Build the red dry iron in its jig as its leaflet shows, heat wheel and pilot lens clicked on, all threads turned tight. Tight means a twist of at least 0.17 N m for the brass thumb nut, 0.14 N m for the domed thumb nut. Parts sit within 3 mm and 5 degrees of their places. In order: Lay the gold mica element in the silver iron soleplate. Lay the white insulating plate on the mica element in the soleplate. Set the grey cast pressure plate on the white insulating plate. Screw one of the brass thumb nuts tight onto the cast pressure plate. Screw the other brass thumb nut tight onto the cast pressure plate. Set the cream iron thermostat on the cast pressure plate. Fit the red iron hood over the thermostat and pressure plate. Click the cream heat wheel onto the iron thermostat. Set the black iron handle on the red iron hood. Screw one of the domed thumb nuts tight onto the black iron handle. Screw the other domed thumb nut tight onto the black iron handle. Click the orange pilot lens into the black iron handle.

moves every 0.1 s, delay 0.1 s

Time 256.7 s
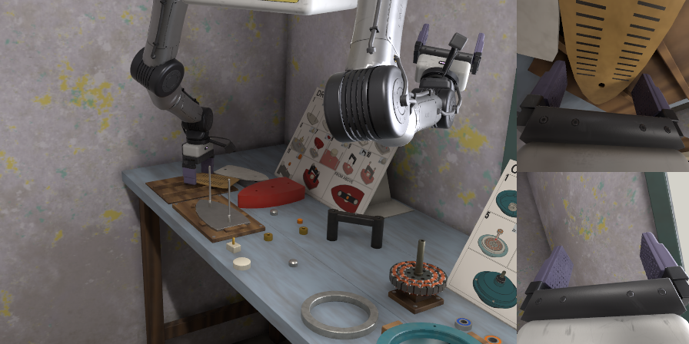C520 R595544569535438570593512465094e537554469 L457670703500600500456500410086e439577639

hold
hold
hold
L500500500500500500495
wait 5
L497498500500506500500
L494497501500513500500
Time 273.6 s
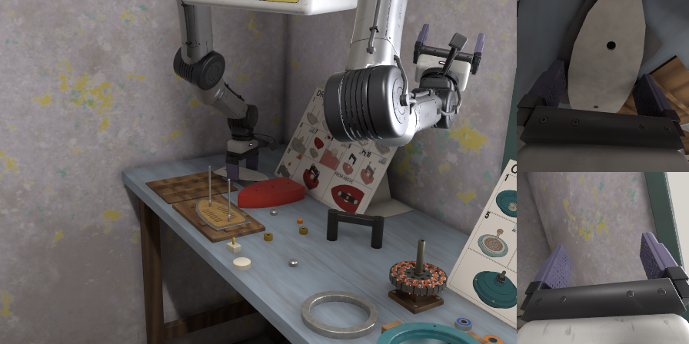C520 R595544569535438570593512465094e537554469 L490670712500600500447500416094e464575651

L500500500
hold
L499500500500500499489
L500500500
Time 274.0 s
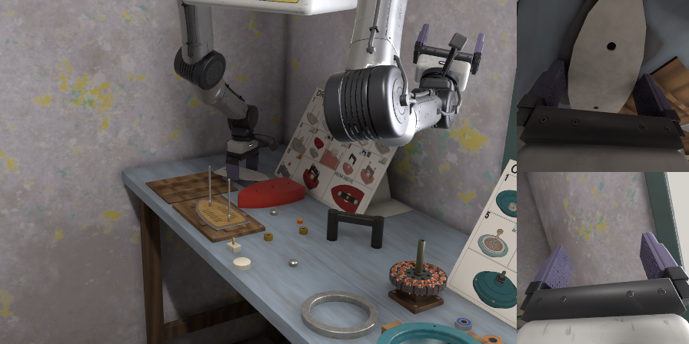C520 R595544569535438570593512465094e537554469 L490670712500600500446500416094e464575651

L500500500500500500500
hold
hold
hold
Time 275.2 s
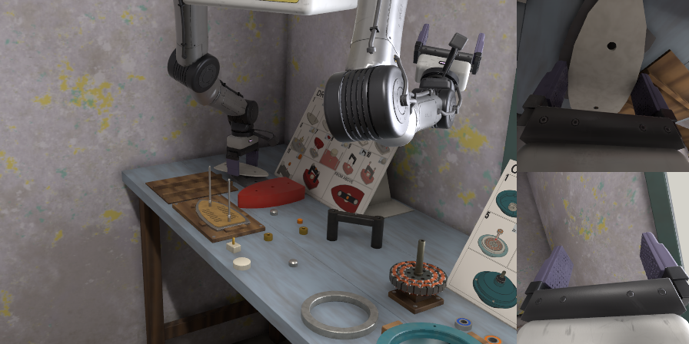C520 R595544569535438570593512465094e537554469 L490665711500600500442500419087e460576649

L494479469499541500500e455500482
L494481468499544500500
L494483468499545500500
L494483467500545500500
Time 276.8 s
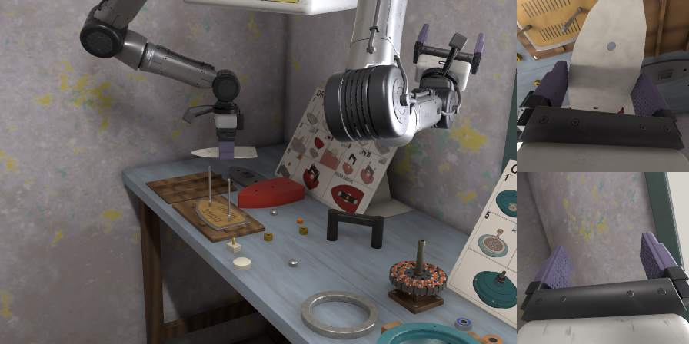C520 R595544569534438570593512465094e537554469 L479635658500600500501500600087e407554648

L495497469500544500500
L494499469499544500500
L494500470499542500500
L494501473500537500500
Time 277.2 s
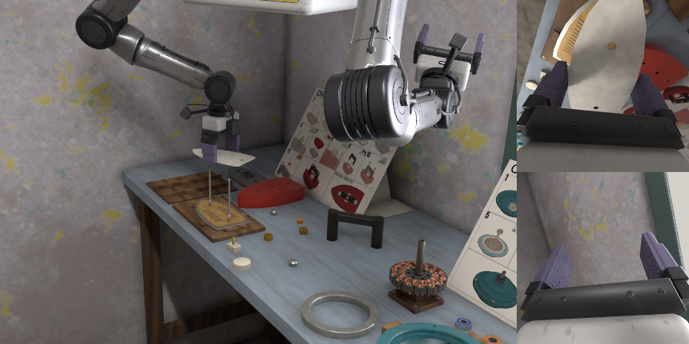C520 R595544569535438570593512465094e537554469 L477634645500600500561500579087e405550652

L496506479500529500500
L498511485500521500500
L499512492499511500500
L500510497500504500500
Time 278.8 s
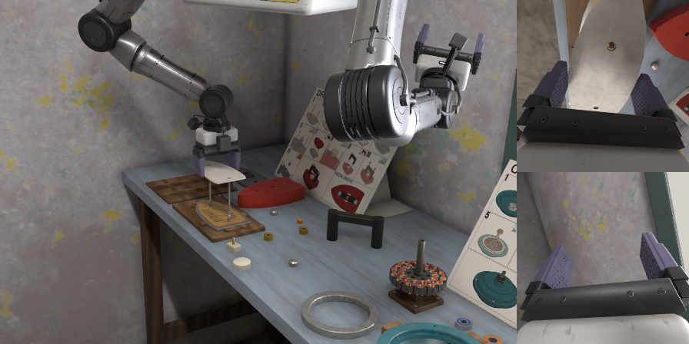C520 R595544569535438570593512465094e537554469 L475641637500600500587500549087e407552651

L500531500
L500541500
L501543499
L500538500
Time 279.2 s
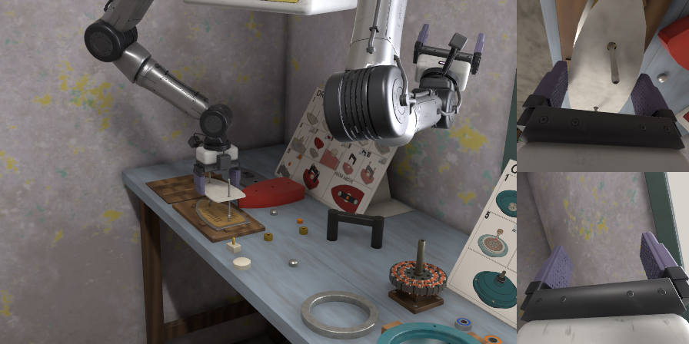C520 R595544569535438570593512465094e537554469 L475655637500600500587501549087e411558648

L499525500
L499513500
L500505500
hold
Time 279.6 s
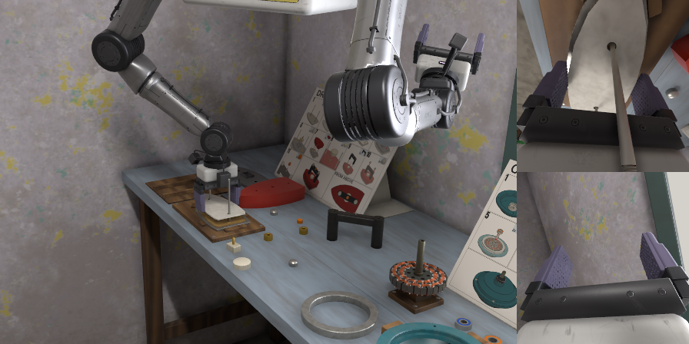C520 R595544569535438570593512465094e537554469 L475665637500600500587500549087e416563645

hold
L500500500
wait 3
L500501500
L501502500
L501503500
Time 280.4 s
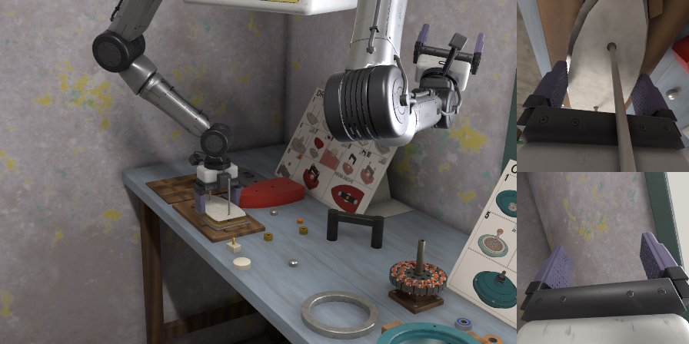C520 R595544569535438570593512465094e537554469 L475666637500600500587500549087e416563645

L500503500
L499503500
hold
L500501500
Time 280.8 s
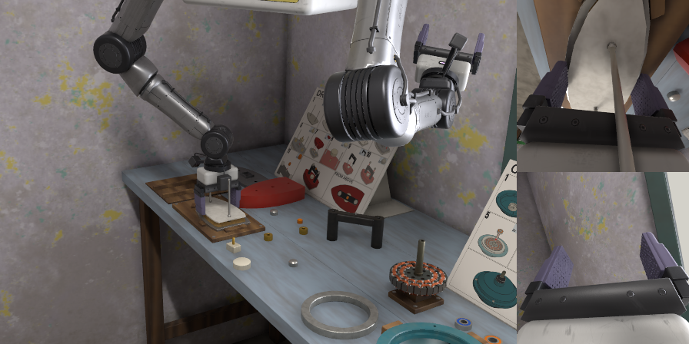C520 R595544569535438570593512465094e537554469 L475667637500600500587500549087e417564644

hold
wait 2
L500503500
L500505500501501500500
L500505499
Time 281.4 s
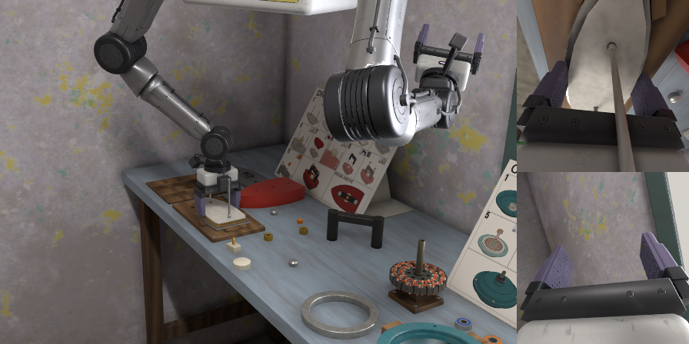C520 R595544569535438570593512465094e537554469 L475668637500600500587500549087e417564644

L500503499500500500500
L500502500
hold
hold
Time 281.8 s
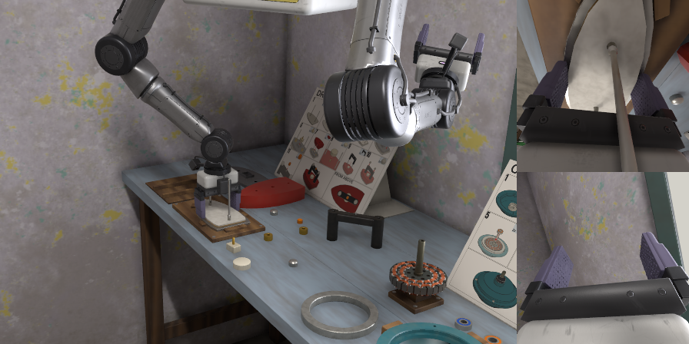C520 R595544569535438570593512465094e537554469 L475669636500600500587500549087e418565643

L500500500
hold
hold
hold
L500500500500500500510
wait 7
L500490501
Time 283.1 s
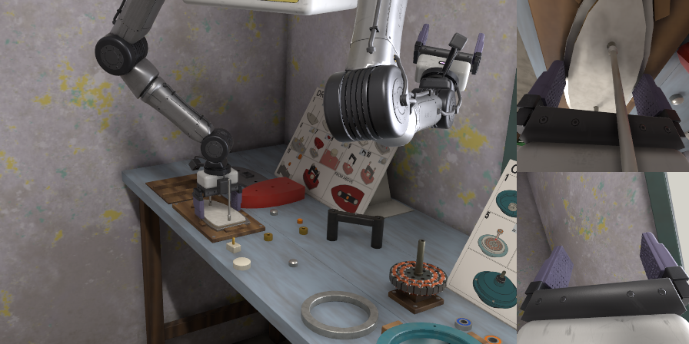C520 R595544569535438570593512465094e537554469 L475669636500600500587500549094e418565643

L501479503
R499500500 L501464510
L503454517
L505448525
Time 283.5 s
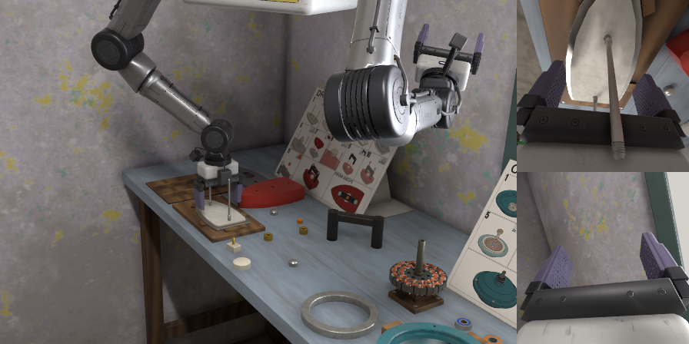C520 R595544569535438570593512465094e537554469 L475658639500600500587500549094e412558649

L507450530
L508455535
L509463541
L510484548
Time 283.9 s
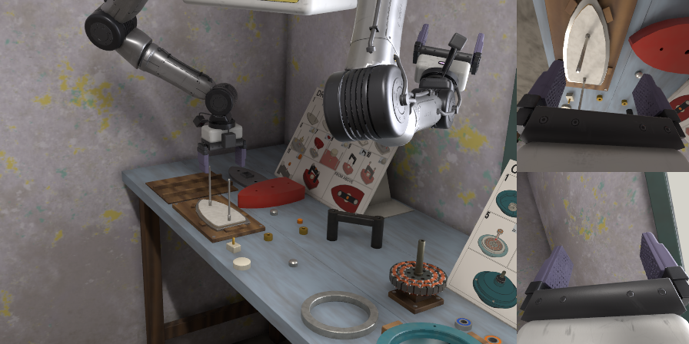C520 R595544569535438570593512465094e537554469 L478638652500600500587500549094e409548659

L511506552
L512519554
L512522554
L511523554
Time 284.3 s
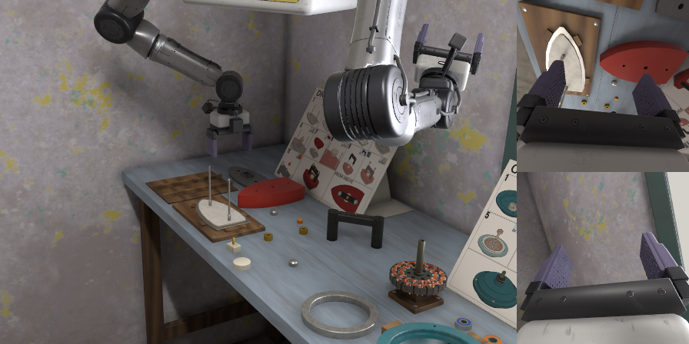C520 R595544569535438570593512465094e537554469 L483639670500600500587500549094e414548664

L511523553
L512523554
L512522553
L511521550
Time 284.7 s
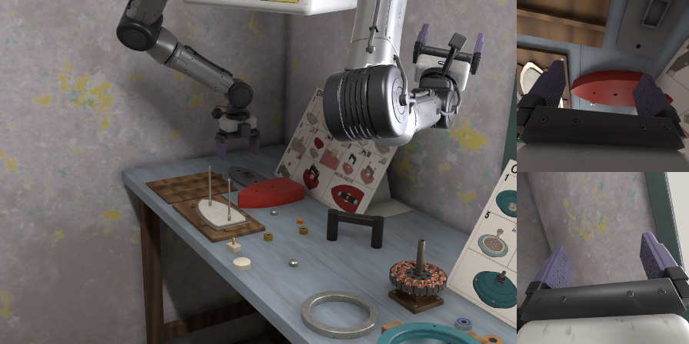C520 R595544569535438570593512465094e536554469 L488649693500600500587500549094e427554668

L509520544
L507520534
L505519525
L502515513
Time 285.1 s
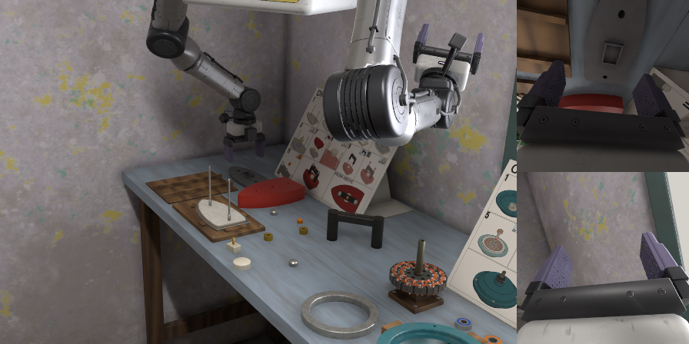C520 R595544569535438570593512465094e536554469 L492658712500600500587500549094e444559671

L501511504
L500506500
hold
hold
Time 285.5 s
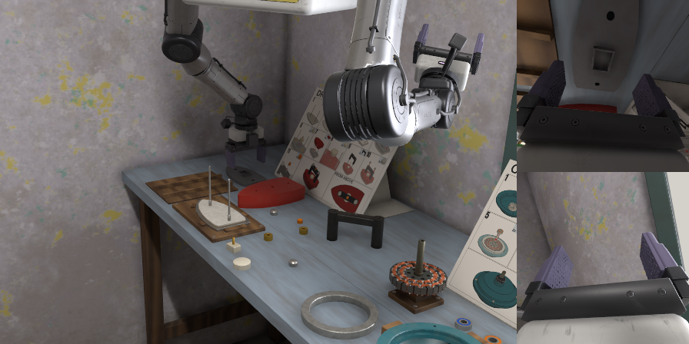C520 R595544569535438570593512465094e536554469 L493663715500600500587500549094e452561670

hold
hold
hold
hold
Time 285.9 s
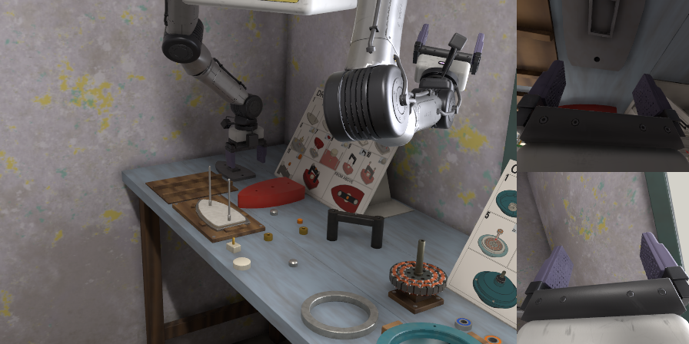C520 R595544569535438570593512465094e537554469 L493663715500600500587500549094e452561670

L499490500500497500500
L499482500500492500500
L496483501500478500500
L496492500500463500500
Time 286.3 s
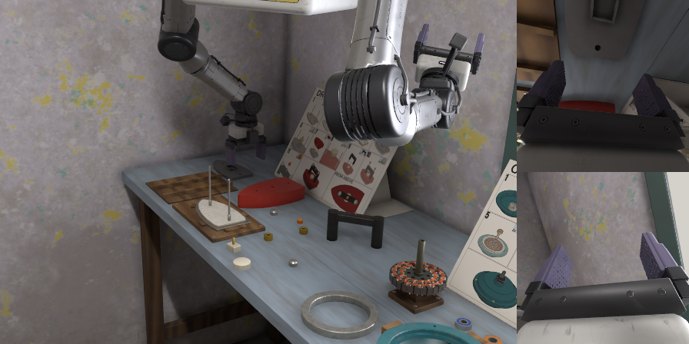C520 R595544569534438570593512465094e537554469 L492659715500600500585500553094e448560671

L497499498499455500500
L496502498500454500500
L496502499500454500500
L495503499500454500500
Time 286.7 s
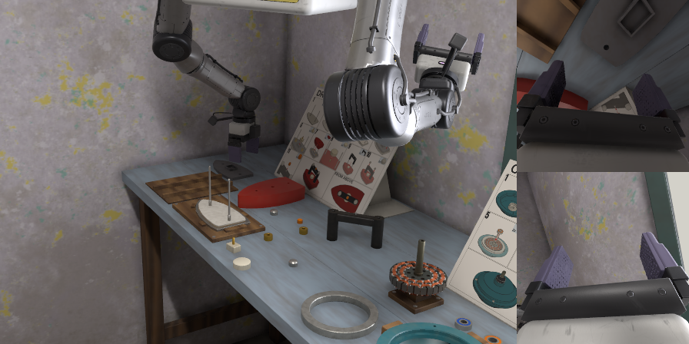C520 R595544569535438570593512465094e537554469 L491657715500600500541500591094e445561669

L496502499500453500500
L495502499500453500500
L495502499500454500500
L495503499500454500500
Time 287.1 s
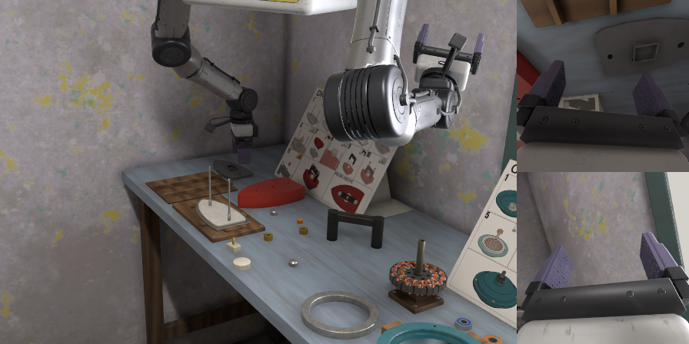C520 R595544569535438570593512465094e537554469 L488658714500600500467500594094e444564665

L496503499500454500500
L495503499500454500500
L495503499500454500500
L496502499500453500500
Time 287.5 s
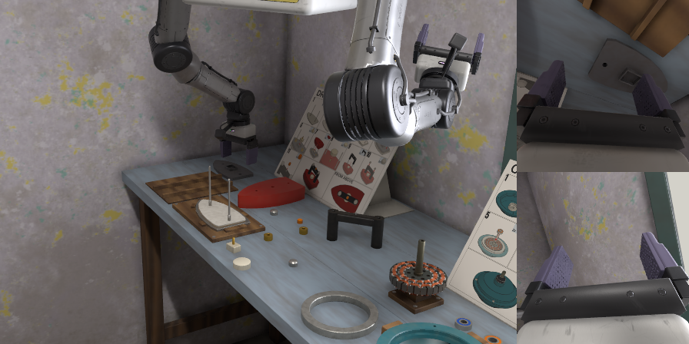C520 R595544569535438570593512465094e537554469 L487659714500600500420500560094e445566662

L496502500500453500500
L496502500500454500500e501504494
L495503499500455500500
L495502499500456501500
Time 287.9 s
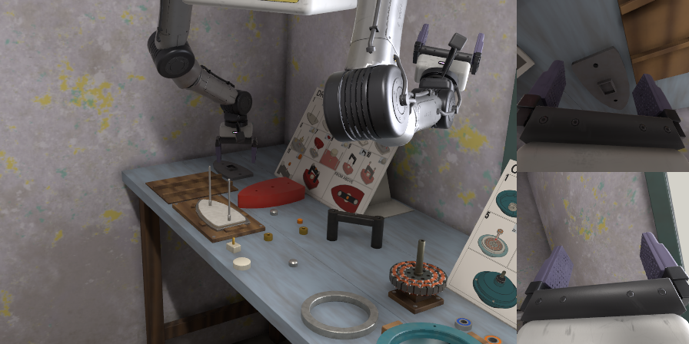C520 R595544569535438570593512465094e537554469 L485660714500600499400500497094e445569658

L496502499500460500500
L498502499500468500500
L497504500500480500500
L499506500500490500500
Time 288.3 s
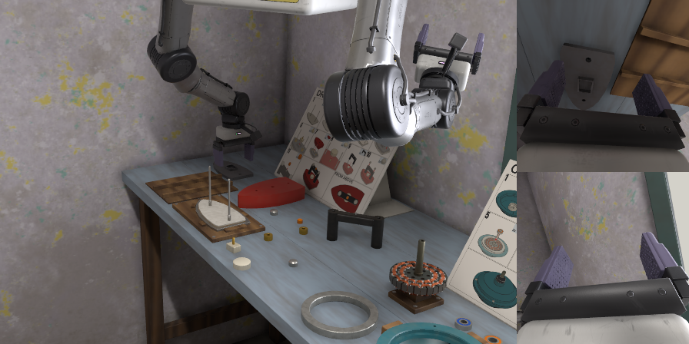C520 R595544569535438570593512465094e537554469 L483661713500600499418500443094e446571655

L501504500500496500500
L501501500
hold
hold
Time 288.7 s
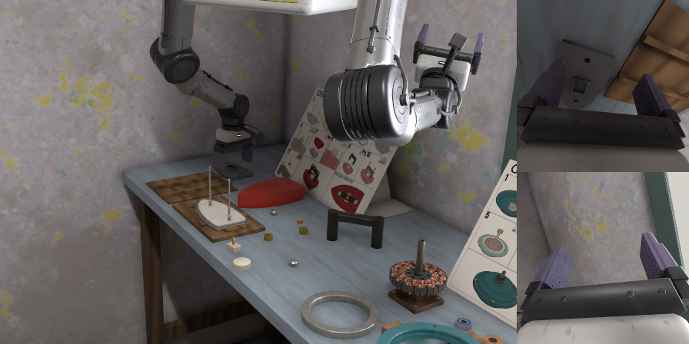C520 R595544569535438570593512465094e537554469 L483662713500600499424500435094e448571655

R501500500 B502503495
B505511481
B509522463
L499499503 B511529451
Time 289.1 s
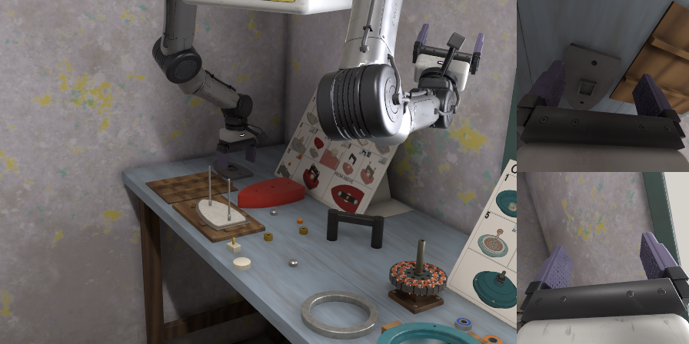C520 R593544568538438568591511460094e530554471 L489663718500600499420500440094e451571662

R499500502 B510530450
B507524460
B504513479
hold
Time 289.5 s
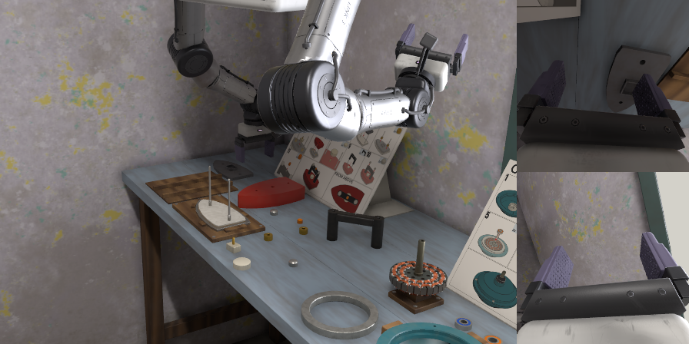C520 R587544567546438564586512450094e515554477 L500662728500600499414500449094e456571675

hold
hold
hold
hold
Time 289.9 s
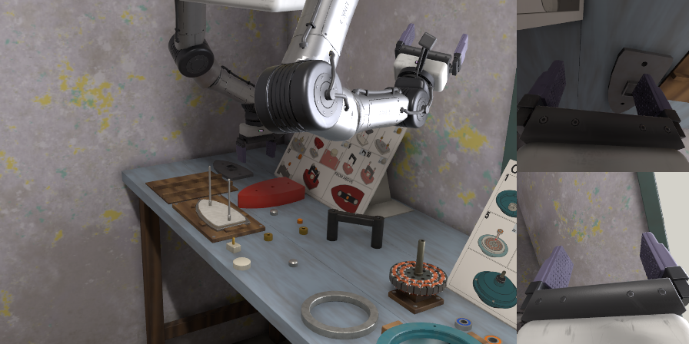C520 R587544567546438564586512450094e514554478 L500663728500600499414500449094e456571676

hold
L497490500
L491482500
L472486500
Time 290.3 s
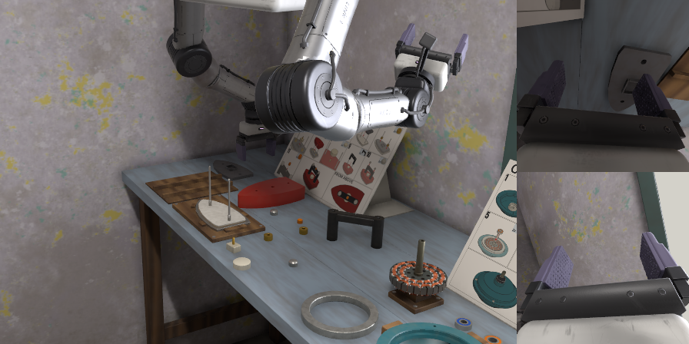C520 R587543567545438564586512450094e514554478 L499659728500600500414500449094e452571676

L458497499
L457506499500499500500
L468510500
L483511500
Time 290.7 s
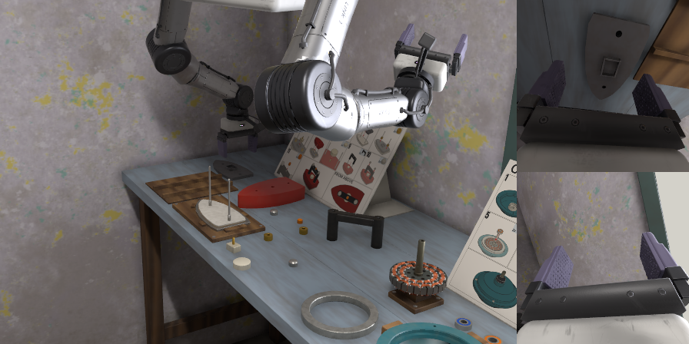C520 R587544567545438564586512450094e514554478 L484659728500600500414500448094e442570674

L493510500
L499507499
hold
hold
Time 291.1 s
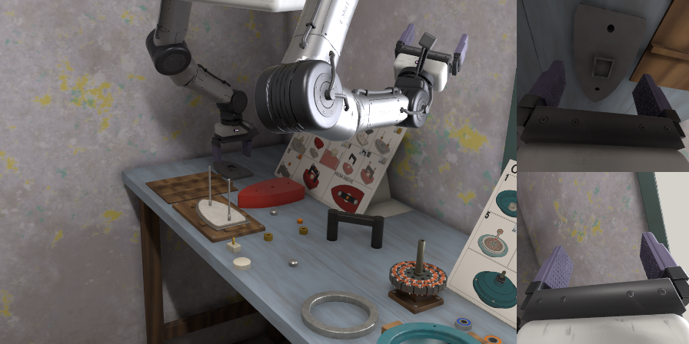C520 R587544567546438564586512450094e513554478 L482663728500600500414500448094e442570674

hold
L500507501500500500460
L499514501500500500460
L500518500500500500460
L500517499
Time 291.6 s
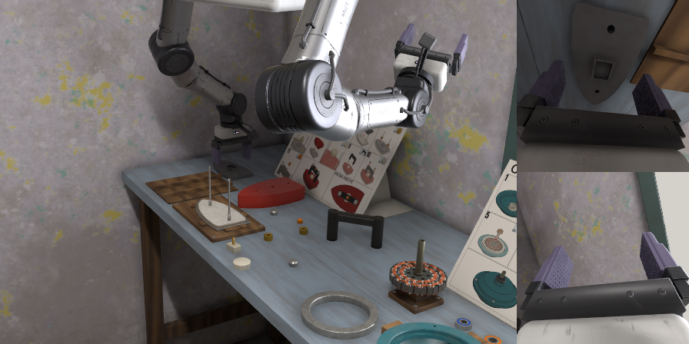C520 R587544567546438564586512450094e513554478 L481666728500600500414500448094e446571674

L500513500
L500509500500500500460
hold
hold
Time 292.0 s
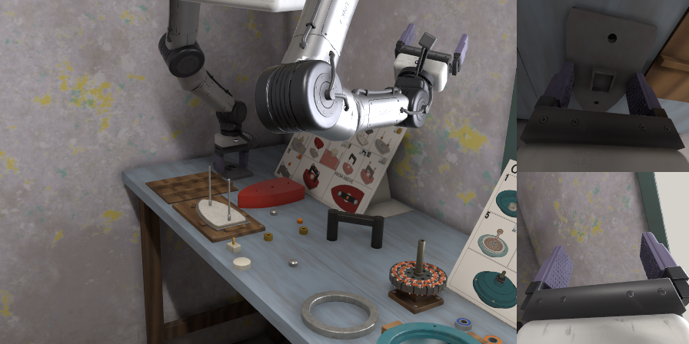C520 R587544567546438564586512450094e513554478 L481672728500600500415500448064e451571675

hold
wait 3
L500500500500500500475
hold
hold
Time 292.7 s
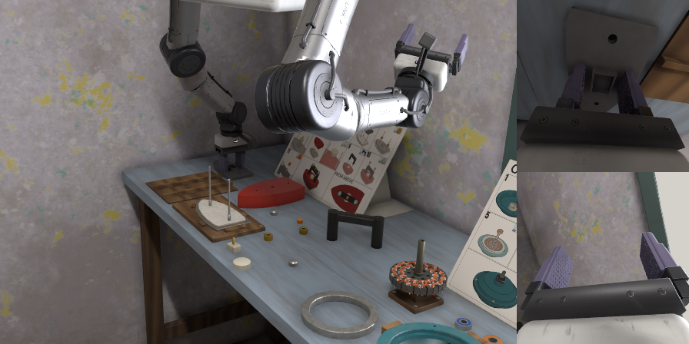C520 R587544567546438564586512450094e513554478 L481672728500600500414500448046e451571675

hold
hold
hold
hold
